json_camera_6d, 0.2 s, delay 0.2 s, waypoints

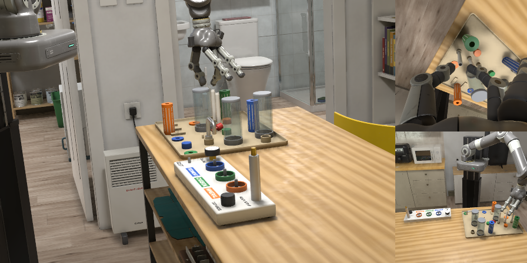R 35 -176 2220, 12 97 21, 71 6 -70, 26, tips 0 -26 176, 30 125 157, 0 24 178, -30 125 156. Base. Camera 534, -7 -97 -25
{"arm": {"position": [0.035, -0.176, 2.220], "rotation": [0.695, -0.228, 0.682, 0.710, 0.062, -0.702], "gripper": 0.026, "thumb": [0.000, -0.026, 0.176], "index": [0.030, 0.125, 0.157], "middle": [0.000, 0.024, 0.178], "ring": [-0.030, 0.125, 0.156]}, "base": [0.000, 0.000, 0.000]}

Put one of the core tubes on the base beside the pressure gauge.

{"arm": {"position": [0.036, -0.154, 2.226], "rotation": [0.696, -0.233, 0.679, 0.708, 0.066, -0.703], "gripper": 0.027, "thumb": [0.000, -0.026, 0.176], "index": [0.030, 0.124, 0.157], "middle": [0.000, 0.024, 0.178], "ring": [-0.030, 0.125, 0.157]}, "base": [0.000, 0.000, 0.000]}
